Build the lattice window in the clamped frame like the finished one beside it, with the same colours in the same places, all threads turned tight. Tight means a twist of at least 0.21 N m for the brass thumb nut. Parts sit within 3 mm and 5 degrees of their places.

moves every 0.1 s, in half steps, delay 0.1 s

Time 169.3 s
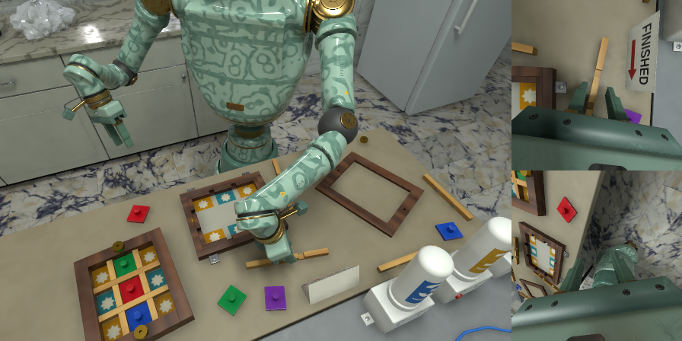C548 R407658417528593476419536547050e387643492 L524680343542591509520500402034e549617390

R496498479486474519500e501502488
R499498488491484511500e496498496
hold
hold
hold
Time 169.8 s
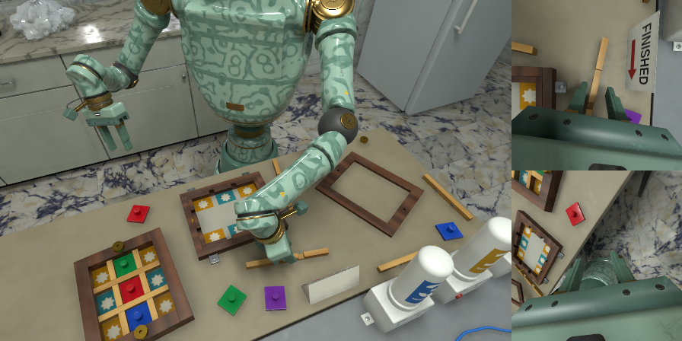C548 R406657412521593471408529527050e389644489 L524680342542591509520500402034e549617390

hold
R497498490495488508500 L502498502
R496498479488476517500 L504496502
R496496476486472521500 L504498502498500502500
R496496476488472523500e528516481
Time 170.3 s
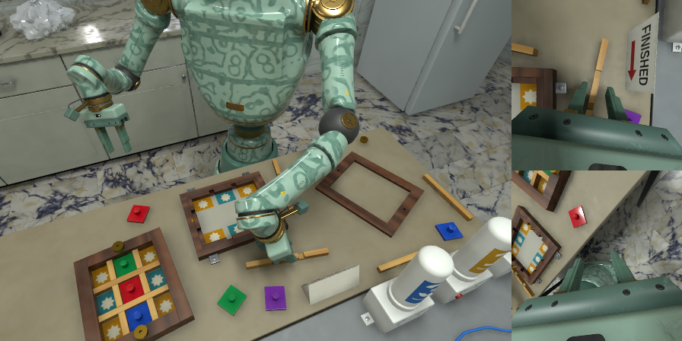C548 R406657410517593468404523515050e390645487 L524679343542591509520500402034e550617390

R496498476488472523500e532516479 L500498502500500500500
R496500476488472521500e534516483
R496502478488476519500e531514489 L498500500
R496504481490482517500e527514493 L500500500
R499508490495488512500e522512498
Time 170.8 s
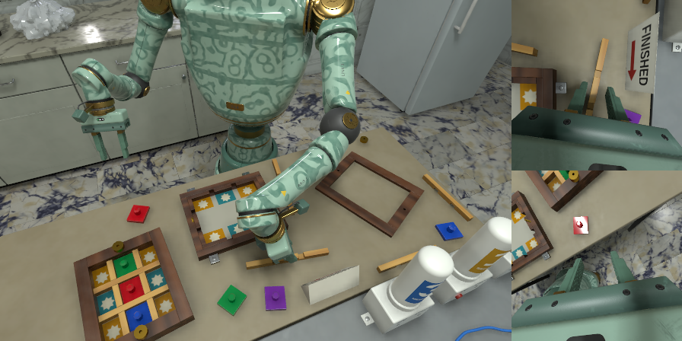C548 R404657403508591460401504489050e398649483 L524680343541591508520500402034e551617390

R501510494497492506500
R500506498498496504500
hold
R500500502
hold
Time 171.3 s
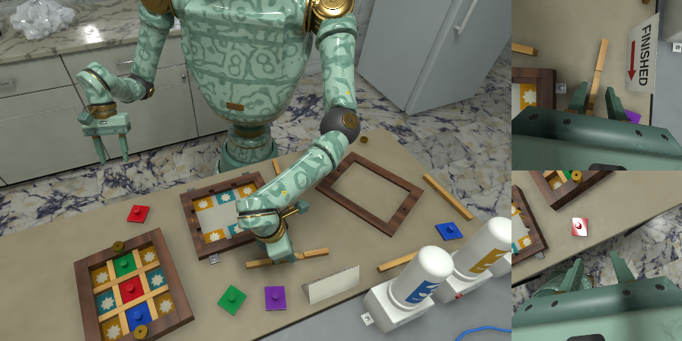C548 R404659402506591458401499484050e402651483 L524679343541591508520500402034e551617390

L500502500
L498516502
L498530504500500498500
L498536502
L498534500
L500524500500502500500
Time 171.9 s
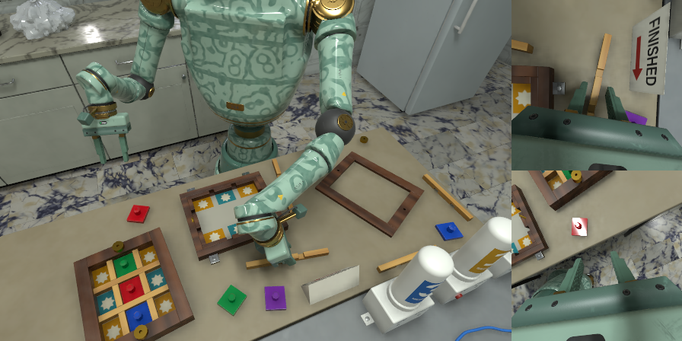C548 R404659402506591458401499484050e402651483 L524685343542590509520500402034e548619391

L500514500
hold
hold
hold
L502500502500500500466
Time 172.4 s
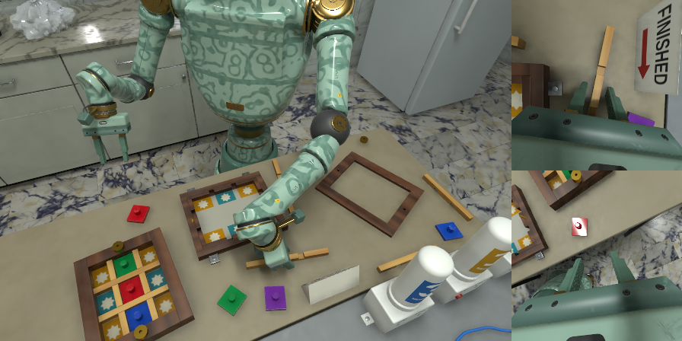C548 R404659402506591458401499484050e402651483 L523689343542590508519500402034e546620392

hold
hold
L500498500
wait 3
L500486500
L500470500
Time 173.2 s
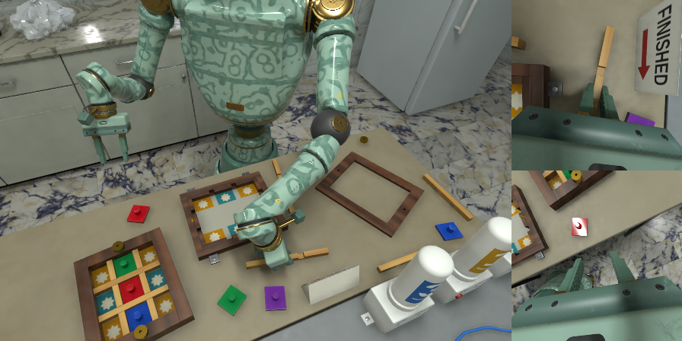C548 R404659402506591458401499484050e402651483 L524689343542590508519500402012e546620392

L500448502500502500500
L497432506500508500500
L493432511500520500500
L488446515500532498500
L484468516500538498500
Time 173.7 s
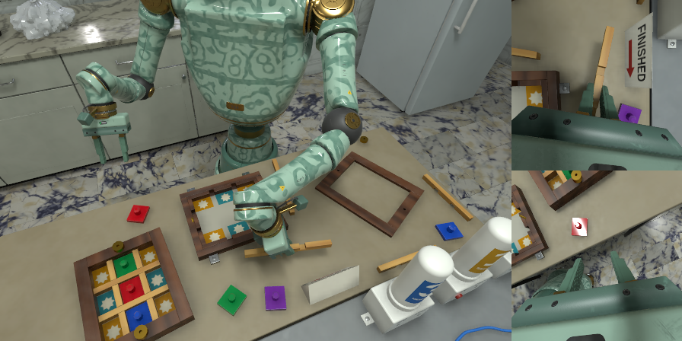C548 R404659402506591458401499484050e402651483 L523675344542591504511500401012e553617390

L482484518502538500500
L484494518502538500500
L484498516500538500500
L482500516500538500500
L482500516500538500500
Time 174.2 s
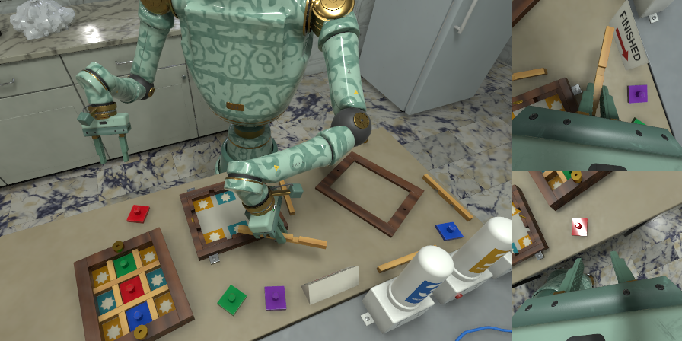C548 R404659402506591458401499484050e402651483 L518671348541590489476500403012e558618391

L482500518500538500500
L482500518500538500500
L482500518500538498500
L482500516500538500500
L480498516500538500500
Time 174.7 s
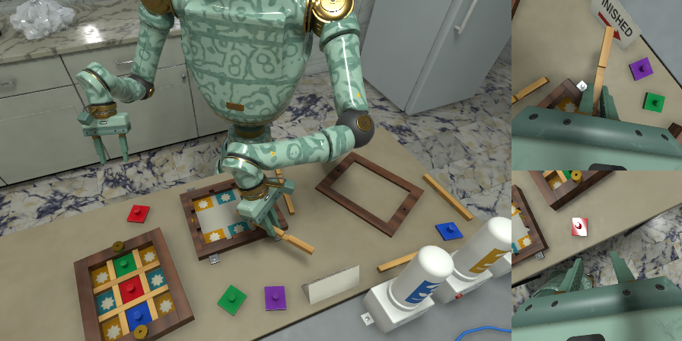C548 R404659402506591458401499484050e402651483 L513671353535590476443500418012e561622394

L480498518500538500500
L480500518500538500500
L480500518500536500500
L482500520500536500500
L480498520500538500500
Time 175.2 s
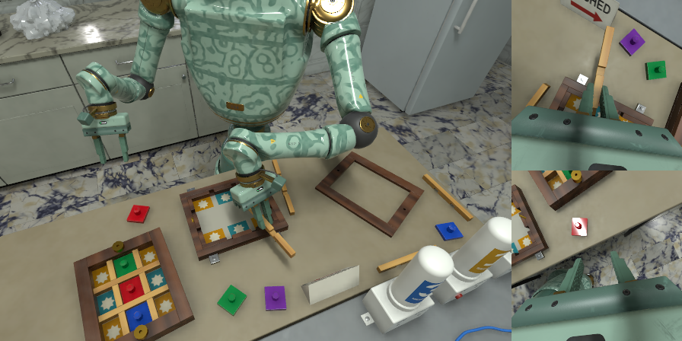C548 R404659402506591458401499484050e402651483 L508671357525590465418500443012e564624396

L480498518500538500500
L480500518500538500500
L480500520500538500500
L480500520500538500500
L480500520500538500500
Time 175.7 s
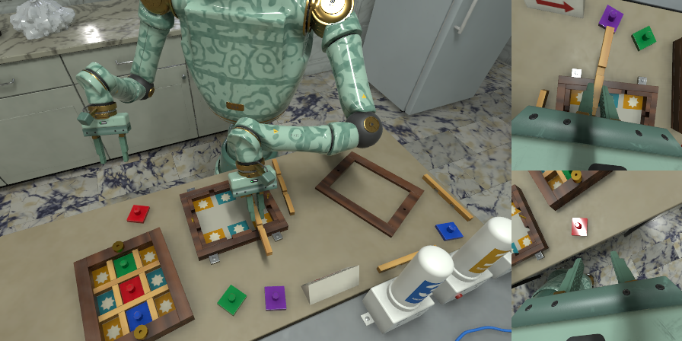C548 R404659402506591458401499484050e402651483 L502671363511590458403500476012e568625397

L480500520500538500500
L480498522500538502500
L480498520500538502500
L480498520500538500500
L480498522500538500500
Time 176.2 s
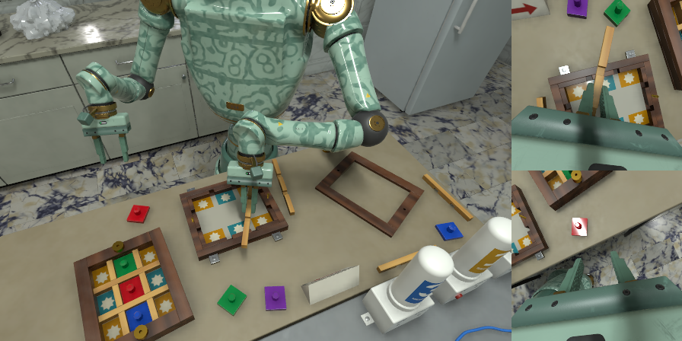C548 R404659402506591458401499484050e402651483 L496671368495590457401500512012e572624398

L480498522500538500500
L480500522500538500500
L480500522500538500500
L479500524500538500500
L481498524500538500500
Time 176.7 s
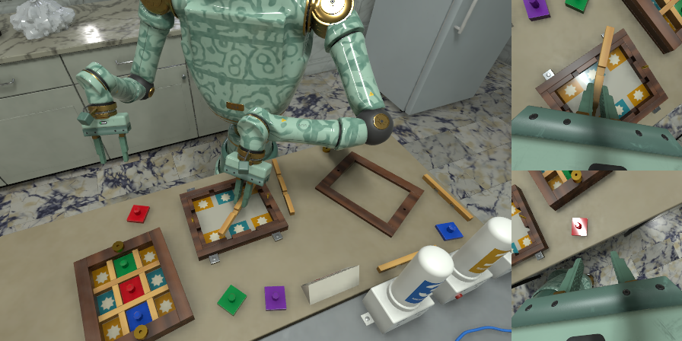C548 R404659402506591458401499484050e402651483 L491671374480590462411500546012e574623399

L482498522500538500500
L481500524502538500500
L481500524502538500500
L481502524500538500500
L481504524500538500500
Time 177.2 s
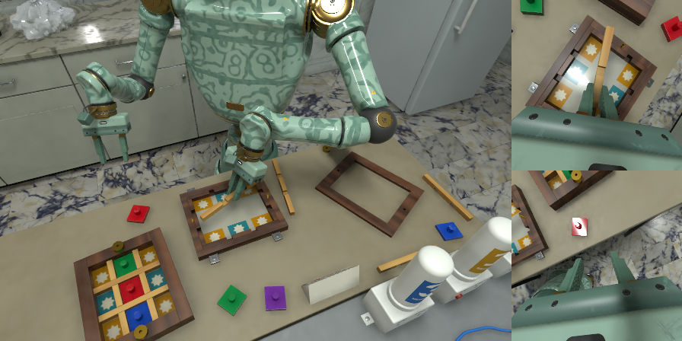C548 R404659402506591458401499484050e402651483 L485671380468591472433500575012e576622398

L482512522500536500500
L484522518500532500500
L490536515500524500500
L495542510500514500500
L497534506500506500500
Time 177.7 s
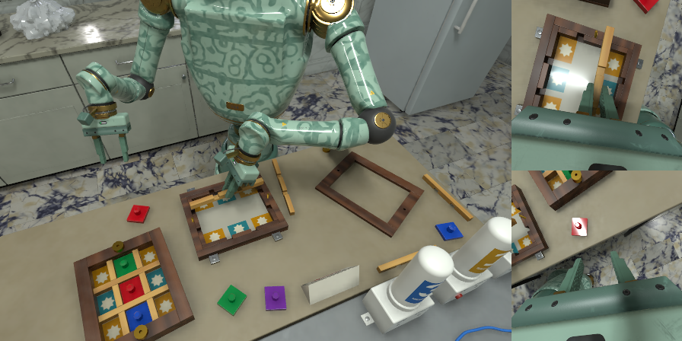C548 R404659402506591458401499484050e402651483 L481676385461591483459500591012e575623398

L500522504e499516512
L500510500
L500504500
hold
hold
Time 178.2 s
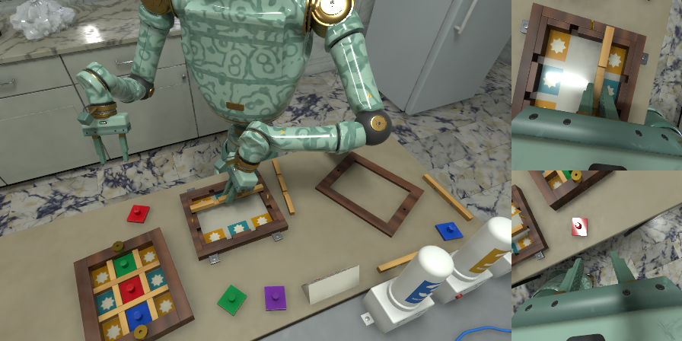C548 R404659402506591458401499484050e402651483 L481682386461591484462500592012e574626400

L500500502500502500500
L500502502
L502502500
L502502500500500498500
hold
